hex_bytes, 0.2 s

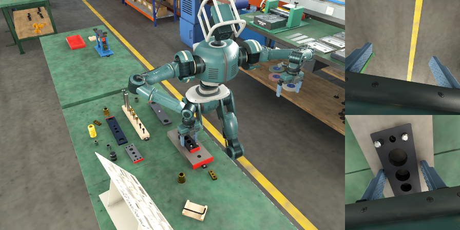R 50 1020 1096, 0 100 1, 89 0 45, 66. L 608 836 1275, 0 100 -1, 96 0 29, 110. Base. Camera 1067, -2 61 80, 100 4 0

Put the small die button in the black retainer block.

82F7B46E37FE7FE872AA1800800800800800800000800800800
